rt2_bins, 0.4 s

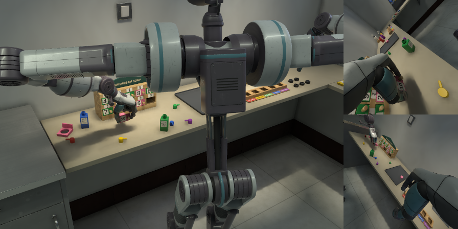R 386 -512 326, -1 0 -100, 67 74 0, 44, tips 21 13 153, 21 102 155, 9 54 93. L 428 312 72, 20 9 -98, -38 92 1, 31, tips 22 -23 153, 22 -93 154, 9 -56 78. Camera -1004 349 897, 85 -16 -49, -18 -98 2

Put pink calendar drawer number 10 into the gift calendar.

0 128 128 128 128 128 128 159 128 128 128 128 128 128 128 128 128 181 83 123 128 128 128 222 128 128 128 128 128 128 128 128 128
